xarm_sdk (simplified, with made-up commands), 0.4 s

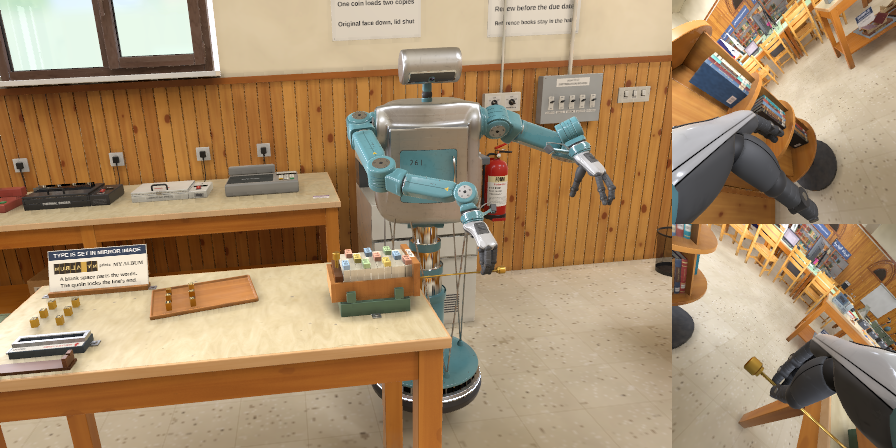R 545 127 67, -1 3 -100, 97 24 0, 1, tips 15 38 124, 21 53 125, 4 53 125. L 345 470 219, 0 0 -100, -85 -52 0, 96, tips 15 12 123, 21 -106 124, 4 -106 125. Base. Camera 1893 -159 631, -95 -10 -30, -9 100 -5
right.set_servo_cartesian([544.8, 127.3, 67.1, 179.9, -1.9, 103.7])
right.set_gripper_position(6)
right.move_thumb(15.2, 37.5, 124.1)
right.move_index(21.1, 53.4, 125.2)
right.move_middle(3.8, 53.1, 125.1)
left.set_servo_cartesian([345.4, 470.2, 219.5, -179.8, 0.0, -58.7])
left.set_gripper_position(850)
left.move_thumb(15.2, 12.0, 123.1)
left.move_index(21.2, -105.7, 124.2)
left.move_middle(4.1, -106.2, 125.3)
base.move(0.0, 0.0, 0.0)

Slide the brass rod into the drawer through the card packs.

right.set_servo_cartesian([544.4, 118.6, 69.0, 179.9, -1.9, 103.7])
right.set_gripper_position(3)
right.move_thumb(15.0, 42.8, 122.6)
right.move_index(20.4, 50.5, 124.0)
right.move_middle(3.9, 51.5, 124.6)
left.set_servo_cartesian([345.3, 470.2, 219.5, -179.8, 0.0, -58.7])
